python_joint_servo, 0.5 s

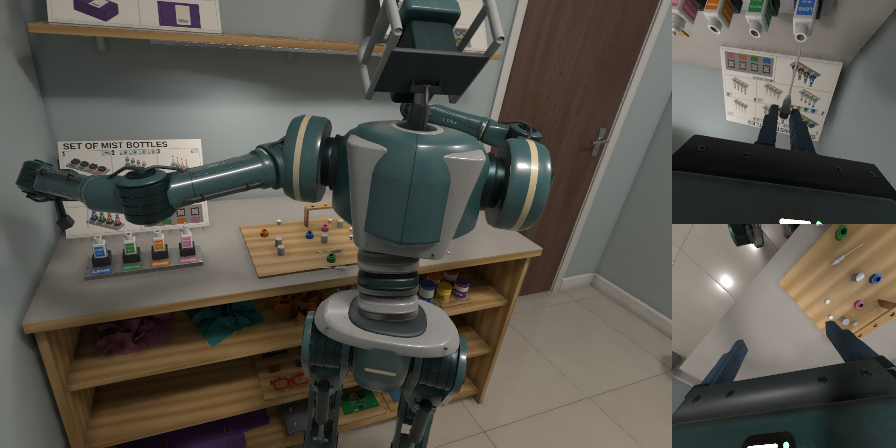R joints 92 14 -80 96 -87 100 -98, 416 3 257, 0 0 -100, 0 100 0, 110. L joints 98 139 -99 66 140 -59 -73, 75 783 216, 80 22 -55, -28 96 -3, 17. Torso joints 442. Base. Camera -767 36 663, 89 11 -44, 17 -98 8
right.servo_j([1.611, 0.251, -1.404, 1.671, -1.514, 1.741, -1.713])
right.gripper.move(0.110)
left.servo_j([1.707, 2.421, -1.729, 1.160, 2.446, -1.028, -1.280])
left.gripper.move(0.017)
torso.move(0.442)
base.move(0.000, 0.000, 0.000)

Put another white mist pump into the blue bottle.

left.servo_j([1.809, 2.421, -1.801, 1.113, 2.430, -1.017, -1.377])
left.gripper.move(0.014)
